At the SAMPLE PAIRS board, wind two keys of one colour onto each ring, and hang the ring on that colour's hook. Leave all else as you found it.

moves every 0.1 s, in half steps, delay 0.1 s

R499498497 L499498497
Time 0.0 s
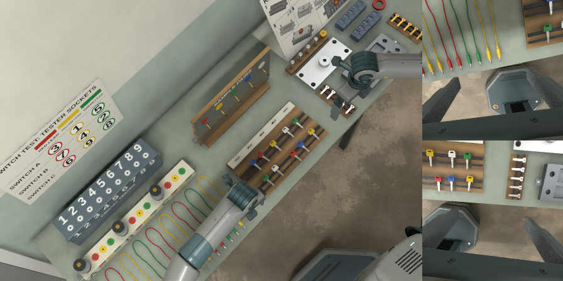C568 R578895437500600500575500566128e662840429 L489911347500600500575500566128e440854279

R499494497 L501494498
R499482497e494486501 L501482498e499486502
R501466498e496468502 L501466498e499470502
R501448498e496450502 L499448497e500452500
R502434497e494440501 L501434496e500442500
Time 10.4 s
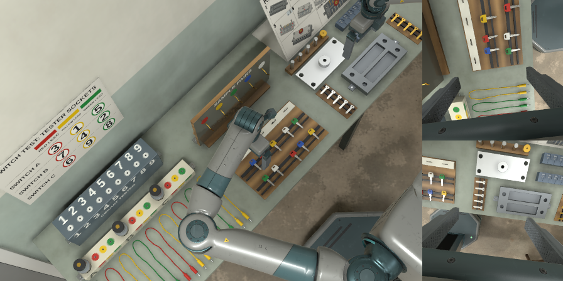C568 R586867479500600499570501571128e670811476 L495897397500600499571500430128e460833318

hold
R499498497
hold
hold
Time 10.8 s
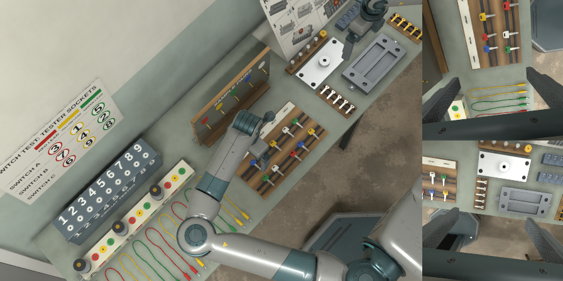C568 R585866476500600500570500571128e670811476 L494897395500600500571500430128e460833318

hold
hold
hold
hold
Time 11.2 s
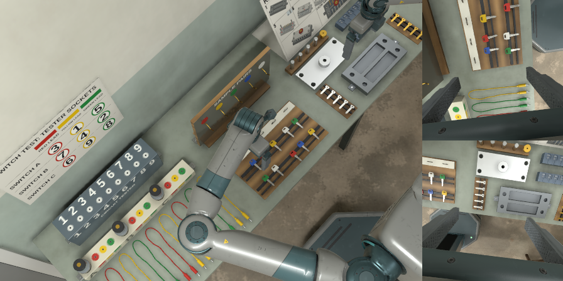C568 R586867477500600500570500571128e670811476 L495897396500600500571500430128e460833318

hold
hold
R495506487500514500460 L493514503500500500460
R485516473500532500460 L486534507500500500460
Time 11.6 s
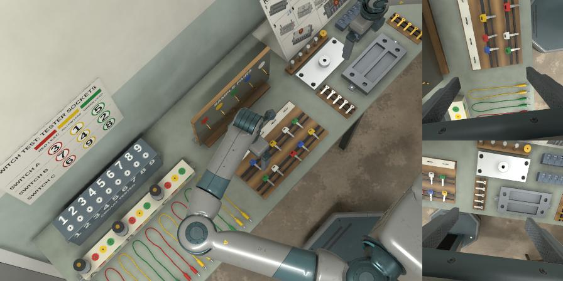C568 R585867477500600500570500571128e670811476 L494897396500600500571500430127e460833318

R471532451500556500460 L471564514500500500460
R459544436500578500460e453490505 L461590522500500500460
R449554422500596500460e444480503 L452612528500500500460
R446560412500608500469e433478503 L448624530502500501473
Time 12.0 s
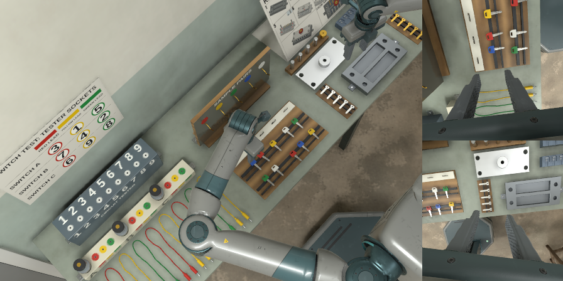C568 R581872470500600500589500545040e666811476 L490907399500600499571499430035e460838319

R444564408500614500500e423482503 L453622526
R443568406499616502500e414490502 L461614522
R442570405499616502500e407494502 L473592515
R442574407499616502500e399500499 L482570509
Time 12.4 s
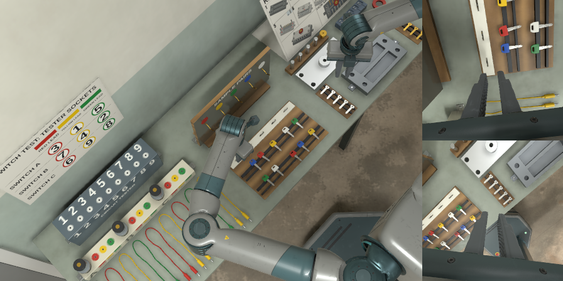C568 R571883456501600500599499483020e655807477 L482927404500600499571499430020e462849322

R444578408499616502500e394504496 L489542505
R444580408501614503500 L494522501
R445582410501614503500
R444584411501612503500
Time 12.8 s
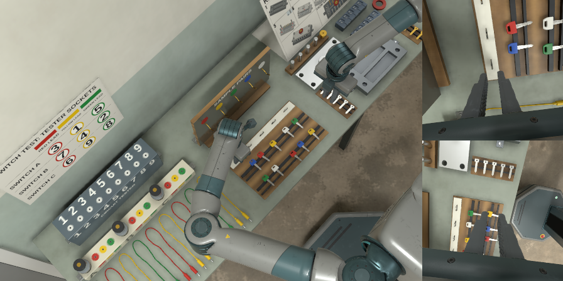C568 R561896441500600500568500427020e638807476 L480935405500600500571500430020e463854323

R444590411499612502500e378530480
R444594411499612502500
R444596411499614502500
R444600408499616502500
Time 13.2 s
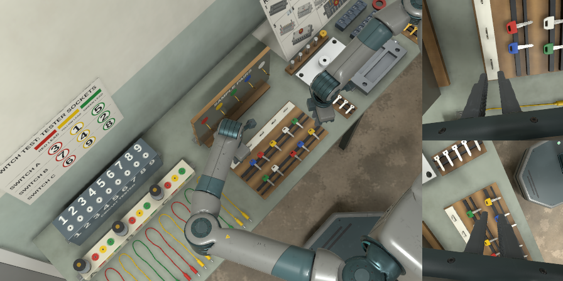C568 R552912427501600500511500401020e618811474 L480935405500600500571500430020e463854323

R445600410499614502500
R448594416501606503500e389568456
R456582426501594503500
R466562443501572503500
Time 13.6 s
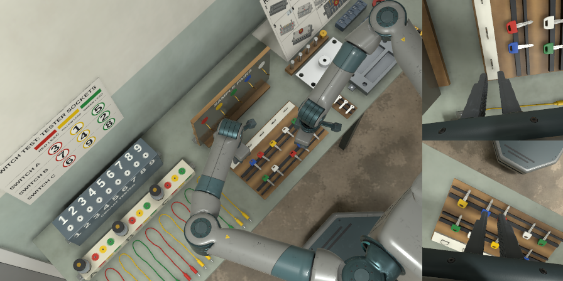C568 R542928413501600500450500413020e598821468 L480935405500600500571500430020e463854323

R477544460499552502500
R489524478
hold
R501502496500504500500
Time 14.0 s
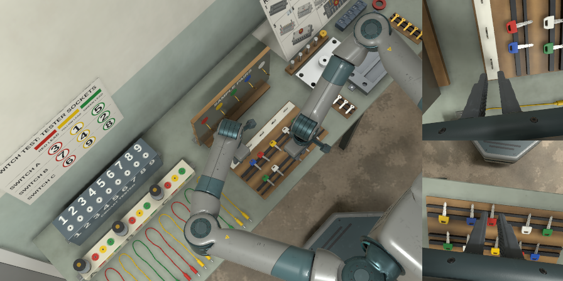C568 R538935407500600500427500431020e588829463 L480935405500600500571500430020e463854323

R501498498
hold
hold
hold
L503498499
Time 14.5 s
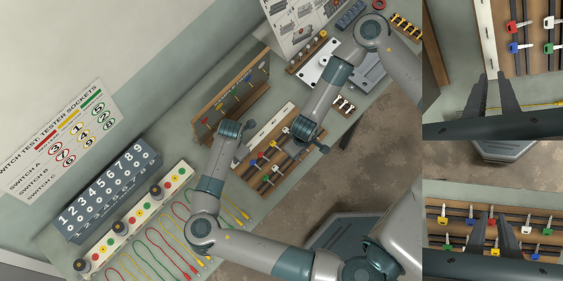C568 R538935407501600500427500432020e588829463 L480935405500600500571500430020e463854323

R506496499 L504498501
hold
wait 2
R503514499502498501500 L503512499
R502530501501496503500 L504526501500502500500
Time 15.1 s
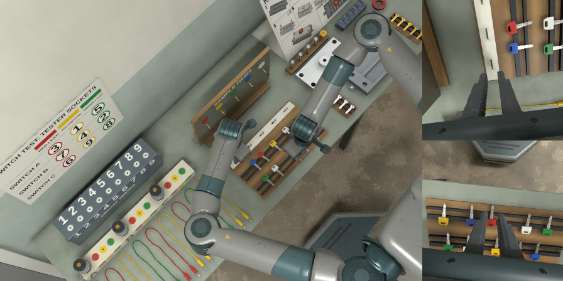C568 R538935407500600500427500432020e588829463 L481935405500600500571500430020e463854323

R503546499 L504540501
R502550501 L504544501
R503544499500498500500 L504540501500500500500
R503536499e490526493 L503532499
